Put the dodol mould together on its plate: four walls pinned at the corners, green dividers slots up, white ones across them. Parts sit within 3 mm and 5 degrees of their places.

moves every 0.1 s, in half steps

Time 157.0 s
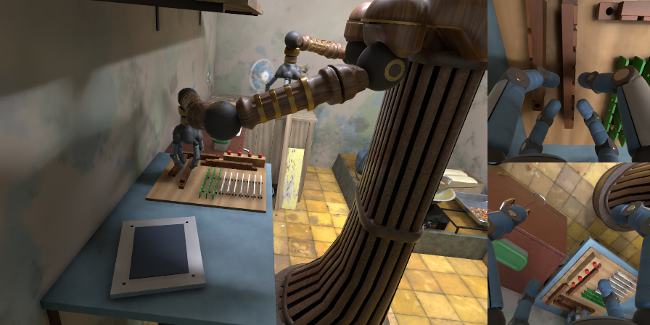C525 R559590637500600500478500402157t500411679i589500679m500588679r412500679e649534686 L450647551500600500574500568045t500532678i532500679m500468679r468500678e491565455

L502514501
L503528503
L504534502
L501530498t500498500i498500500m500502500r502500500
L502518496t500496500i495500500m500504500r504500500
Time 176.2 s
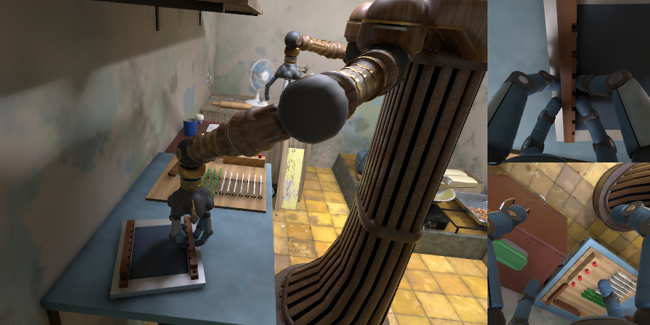C525 R559590636500600500478500402157t500411679i589500679m500588679r412500679e649534686 L471653436500600498447498415034t500527679i527498678m501473678r475502678e530529369

Lt500505500r493498500
Li504501500
hold
L501494498
L501476498
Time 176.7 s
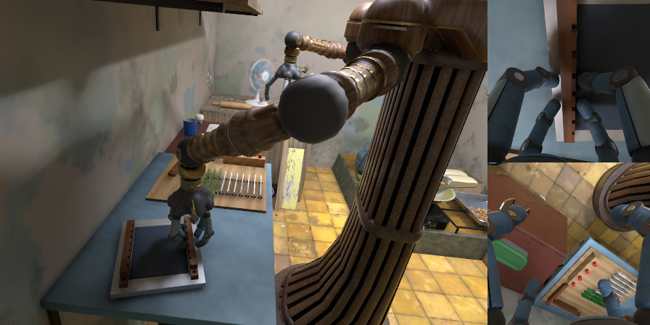C525 R559590636500600500478500402157t500411679i589500679m500588679r412500679e649534686 L471653436500600498447498415044t500531679i532500678m500468678r468500678e530529369

L501456507500498500500t500501500
L498452545500490500500e476478516
L494460585500480500500e449494537
L490478615500474500500e431516555
L489492628500472500500e423528567
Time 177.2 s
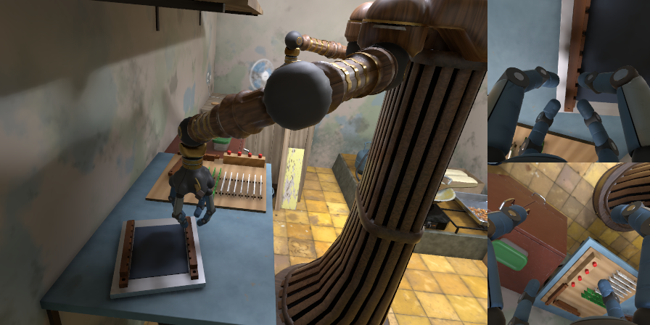C525 R559590636500600500478500402157t500411679i589500679m500588679r412500679e649534686 L470643452500600498459498409045t500532679i532500678m500468678r468500678e521526375

L488498630500470500500e421532577
L491498629502470501500e425534583
L492498629503470499500e433540586
L491498629502470501500e433534595
L490500631502470501500e438532600
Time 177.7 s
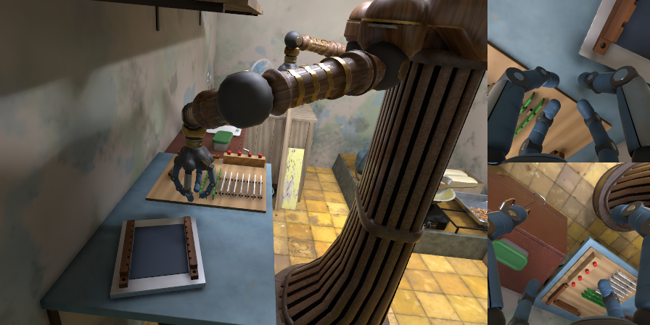C525 R559590636500600500478500402157t500411679i589500679m500588679r412500679e649534686 L466643488501600498487498401045t500532679i532500678m500468678r468500678e502535398

L489500628502470501500e445534603
L488498630502470501500e450528607
L491500629502470501500e456530614
L489498628501470503500e463526612
L490496626501470503500e469524617
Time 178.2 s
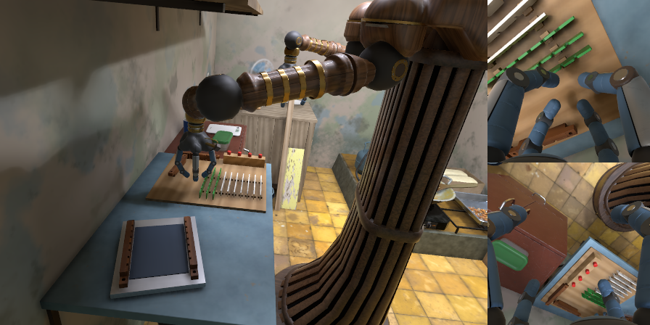C525 R559590637500600500478500402157t500411679i589500679m500588679r412500679e649534686 L463643521501600499513498401045t500532679i532500678m500468678r468500678e488543429

L491498627501470503500e476518618
L489498628503470503500e483518621
L489500628504470502500e490518624
L490498626502470501500e498514627
L489498628503470503500e504510632
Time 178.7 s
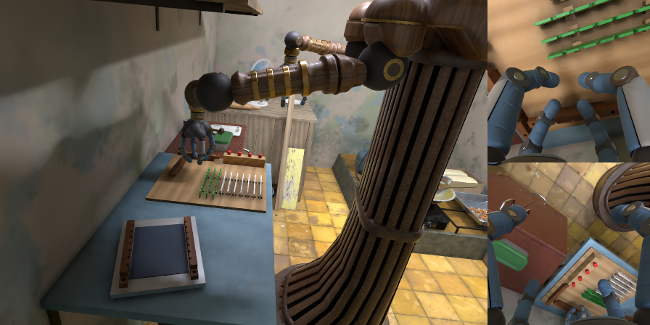C525 R559590637500600500478500402157t500411679i589500679m500588679r412500679e649534686 L460643560502600499544498410045t500532679i532500678m500468678r468500678e484547463

L490498626503472503500e513510632
L490502615503474503500e521510624
L491506603503476503500e527510614
L491512572503482503500e526510587
L493516541501490503500
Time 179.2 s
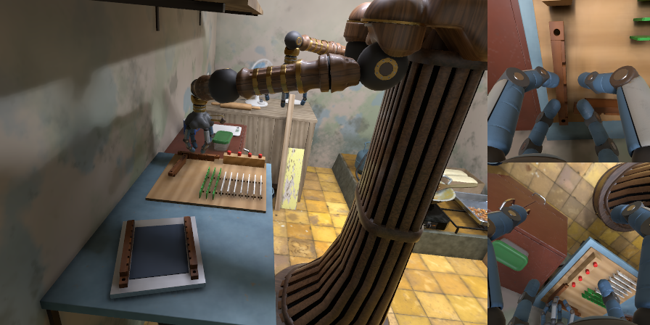C525 R559590637500600500478500402157t500411679i589500679m500588679r412500679e649534686 L457645590501600499564499423045t500532679i532500678m500468678r468500678e490549494

L496512514
hold
hold
L502498496
L503500499
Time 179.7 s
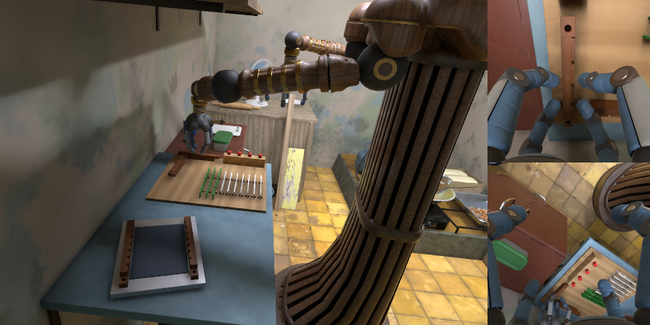C525 R559590636500600500478500402157t500411679i589500679m500588679r412500679e649534686 L457647592500600500565499424045t500532679i532500678m500468678r468500678e491550497

L503514499
L501526498502498501500
L502532496
L500528496t500498500i498500500m500502500r502500500
L502516496t500496500i496500500m500504500r504500500
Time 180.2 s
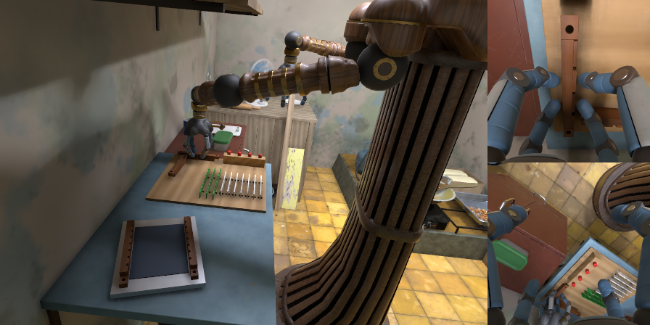C525 R559590637500600500478500402157t500411679i589500679m500588679r412500679e649534686 L457654593500600500566500425044t500532679i532500678m500468678r468500678e493554498

Lt500496500
Lt500496500i496500500m500504500r504500500
Lt500496500i496500500m500504500r504500500
Lt500496500i496500500m500504500r504500500
Lt500496500i496500500m500504500r504500500
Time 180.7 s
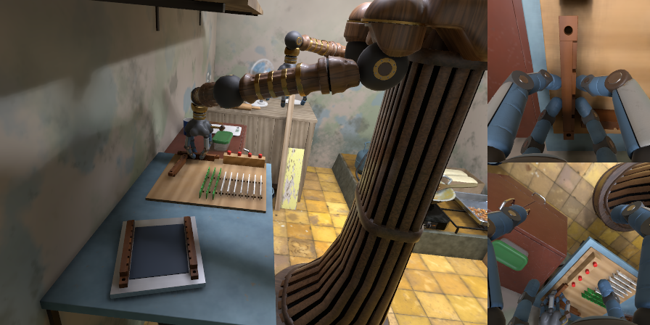C525 R559590637500600500478500402157t500411679i589500679m500588679r412500679e649534686 L457654593500600500566500425033t500526679i526499679m500474679r474500679e493555498

Lt500499500i499501500m500501500r501500500
Lt500497498i495501497m499505497r505500497
Lt500495496i491501495m499509495r509499495
L503496499i492501496r508499496
L503478499t500495498m499507497
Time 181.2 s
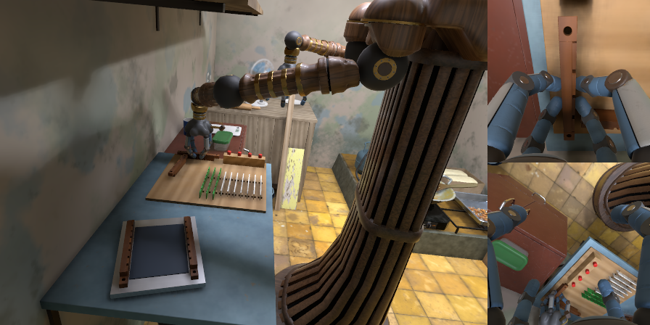C525 R559590637500600500478500402157t500411679i589500679m500588679r412500679e649534686 L457654593500600500566500425029t500525678i524499678m501476678r476501678e493555498

L502458494
L498446473i494502497e481470472
L497446446500498500500e474468448
L491460409500494500500e472480414
L489480382500492500500e475492389
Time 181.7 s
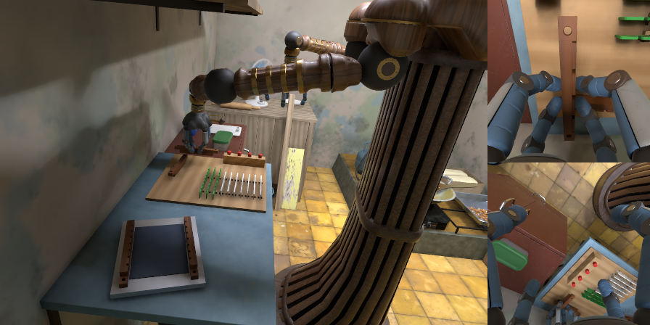C525 R559590637500600500478500402157t500411679i589500679m500588679r412500679e649534686 L455642579499600500568501427029t500524678i524499678m501476678r476501678e487548484

L487494368501492498500i494503497m498506497r506498497e483502382
L488498366499492497500e492504386
L489500369499490497500e500504389
L488498371499490497500e506500389
L489498369498492499500e511498394
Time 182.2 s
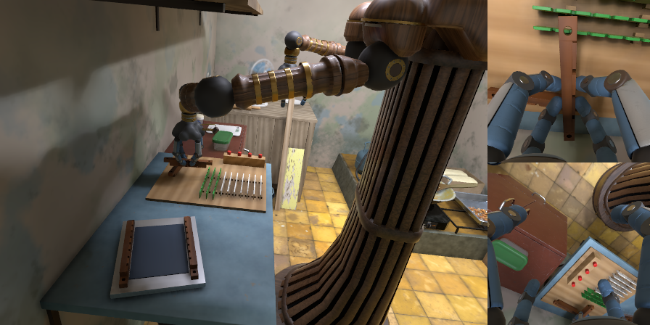C525 R559590637500600500478500402157t500411679i589500679m500588679r412500679e649534686 L451642543499600501574501433029t500525678i524499678m501476678r476501678e485547450

L488500366498492499500i494504497r506497497e518496392
L488500366501490498500e522494397
L487498368501490498500e527492401
L489498369498492499500e531494407
L489498369498492499500e536494411
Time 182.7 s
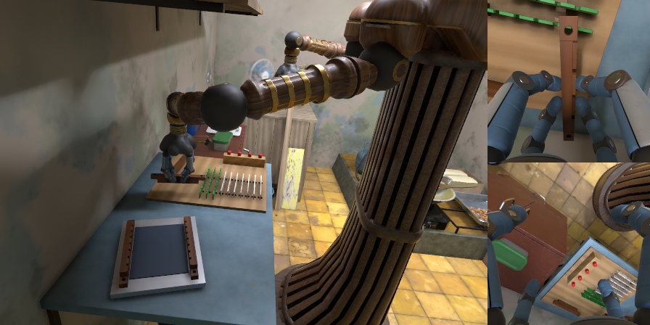C525 R559590636500600500478500402157t500411679i589500679m500588679r412500679e650534686 L448642511500600501579501438029t500525678i524499678m501476678r476501678e493546419

L488498371498492499500i494504497m497505497e538490416
L488500371498492499500e544492417
L489500369500490500500e546494422
L488500371500490500500e549494427
L490504381498492499500e543492440
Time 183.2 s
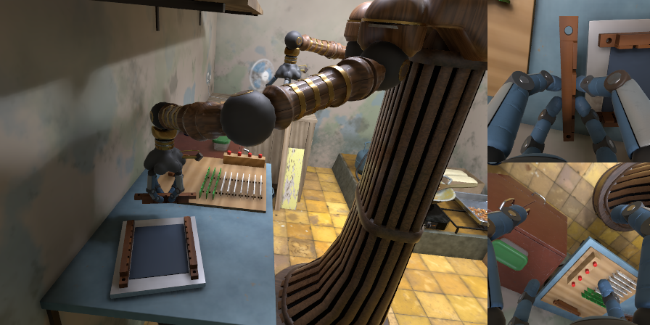C525 R559590636500600500478500402157t500411679i589500679m500588679r412500679e650534686 L444642472500600501584501446029t500525678i524499678m501476677r476501678e506543395

L492510397498494499500e538498453
L495518430t500495497i494505497m496505498r505496498e524510475
L498524464500498500500e509512493
L498518488
hold
